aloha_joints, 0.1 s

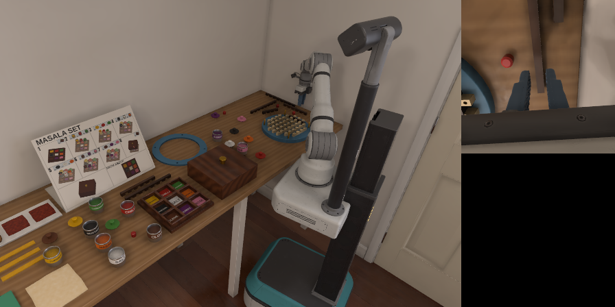R joints 62 52 67 0 61 -51, 380 -602 923, 0 0 -100, -19 -98 0, 19. Torso joints 509. Base. Camera -231 1211 1859, 42 -70 -58, -84 -54 5
[1.084, 0.915, 1.165, 0.005, 1.059, -0.891, 0.17, 0.509, 0.000, 0.000, 0.000]

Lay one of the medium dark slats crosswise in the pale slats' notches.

[1.084, 0.917, 1.168, 0.005, 1.053, -0.891, 0.17, 0.509, 0.000, 0.000, 0.000]
